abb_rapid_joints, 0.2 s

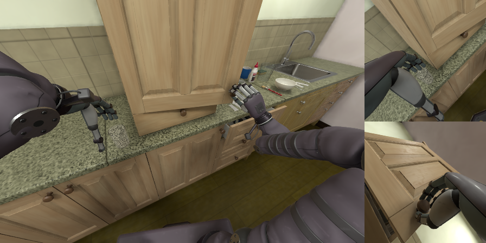R joints 30 2 2 133 -64 -93 -9, 561 -310 1128, 95 30 3, -17 45 88, 28, tips 15 20 139, 22 62 141, 4 64 141, -12 57 136, -27 59 121. L joints -44 -29 0 120 -37 69 47, 370 182 1138, 3 -14 -99, -100 -1 -3, 114, tips 15 24 137, 21 -109 141, 4 -109 140, -13 -110 136, -28 -111 118. Torso joints 369. Camera 55 -11 1422, 75 -9 -65, -12 -99 0
T_ROB_R: MoveAbsJ [29.6,1.6,1.7,133.3,-64.2,-92.7,-9.2], vmax, fine, tool0;
T_ROB_R: g_MoveTo 27.7;
T_ROB_R: Set_thumb [15.4,20.2,139.1];
T_ROB_R: Set_index [21.8,62.2,140.9];
T_ROB_R: Set_middle [3.9,63.7,140.6];
T_ROB_R: Set_ring [-12.5,56.9,136.1];
T_ROB_R: Set_little [-27.3,58.7,120.8];
T_ROB_L: MoveAbsJ [-43.9,-29.2,-0.2,120.2,-36.6,69.4,46.9], vmax, fine, tool0;
T_ROB_L: g_MoveTo 114.2;
T_ROB_L: Set_thumb [15.1,24.4,137.4];
T_ROB_L: Set_index [21.0,-109.2,140.6];
T_ROB_L: Set_middle [4.0,-109.3,140.5];
T_ROB_L: Set_ring [-12.5,-110.0,135.9];
T_ROB_L: Set_little [-28.1,-111.1,118.1];
Set_torso [369.1];

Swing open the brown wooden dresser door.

T_ROB_R: MoveAbsJ [31.8,-6.1,-0.8,139.4,-68.8,-92.7,-5.7], vmax, fine, tool0;
T_ROB_R: g_MoveTo 12.5;
T_ROB_R: Set_thumb [17.8,49.1,131.1];
T_ROB_R: Set_index [19.9,45.2,134.6];
T_ROB_R: Set_middle [4.4,52.8,136.6];
T_ROB_R: Set_ring [-12.5,57.0,136.2];
T_ROB_L: MoveAbsJ [-43.9,-29.2,-0.2,120.3,-36.7,69.3,46.9], vmax, fine, tool0;
